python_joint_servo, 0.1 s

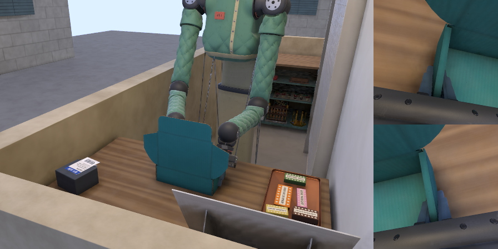R joints 25 -2 -32 73 -3 -68 27, 860 63 22, 50 5 -87, 11 -99 0, 9. L joints 13 1 4 86 0 -68 1, 835 301 22, 51 4 -86, 9 -100 1, 13. Torso joints 944. Base. Camera 1795 710 709, -80 -46 -39, -51 86 2
right.servo_j([0.430, -0.042, -0.556, 1.271, -0.044, -1.189, 0.470])
right.gripper.move(0.009)
left.servo_j([0.230, 0.019, 0.070, 1.507, -0.004, -1.194, 0.023])
left.gripper.move(0.013)
torso.move(0.944)
base.move(0.000, 0.000, 0.000)

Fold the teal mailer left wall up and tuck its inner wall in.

right.servo_j([0.418, -0.037, -0.559, 1.282, -0.062, -1.154, 0.483])
right.gripper.move(0.007)
left.servo_j([0.217, 0.016, 0.067, 1.505, -0.012, -1.143, 0.027])
left.gripper.move(0.009)
torso.move(0.942)
